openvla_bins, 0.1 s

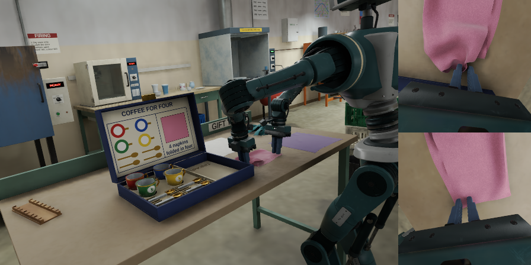R 352 85 1323, -3 99 16, -61 -14 78, 13. L 191 131 1203, 21 92 33, 62 13 -77, 14. Base. Camera 449, -10 -97 -24

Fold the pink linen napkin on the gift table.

128 128 128 128 128 128 14 128 128 128 128 128 128 18 128 128 128
